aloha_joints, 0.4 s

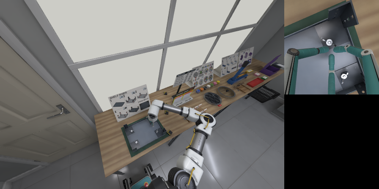R joints 109 69 -102 112 -97 87 6, 500 -323 43, 12 -12 -99, -79 -61 -2, 12, tips 0 -14 199, 11 6 198, -10 6 198. Torso joints 249. Base. Camera 162 -44 967, 59 -29 -75, -44 -90 0
[1.901, 1.203, -1.779, 1.959, -1.686, 1.519, 0.100, 0.07, 0.000, -0.014, 0.199, 0.011, 0.006, 0.198, -0.010, 0.006, 0.198, 0.249, 0.000, 0.000, 0.000]

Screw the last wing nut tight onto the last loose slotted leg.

[1.923, 1.195, -1.799, 1.936, -1.667, 1.513, -0.824, 0.14, 0.000, -0.019, 0.200, 0.016, 0.009, 0.200, -0.016, 0.009, 0.200, 0.247, 0.000, 0.000, 0.000]
